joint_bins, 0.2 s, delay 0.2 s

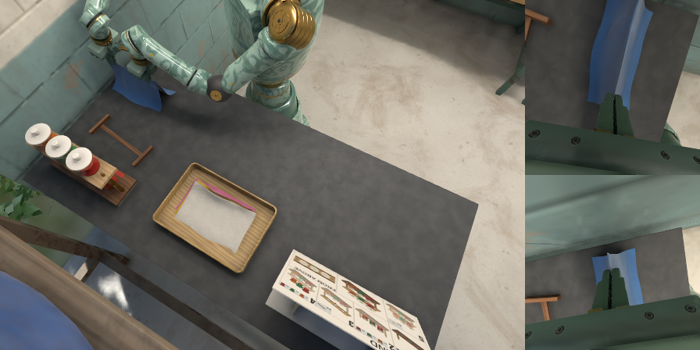R joints 107 23 -127 77 -109 77 -93, 585 -222 128, 14 -21 -97, -83 -56 0, 2. L joints 49 -10 -42 83 73 -132 43, 490 -71 129, 15 -22 -97, -83 -56 0, 2. Torso joints 343. Base. Camera 438 835 1035, -16 -36 -92, -89 45 -2

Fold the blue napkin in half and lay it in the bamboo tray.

136 129 129 133 130 135 126 0 141 136 119 135 154 120 149 0 128 128 128 128
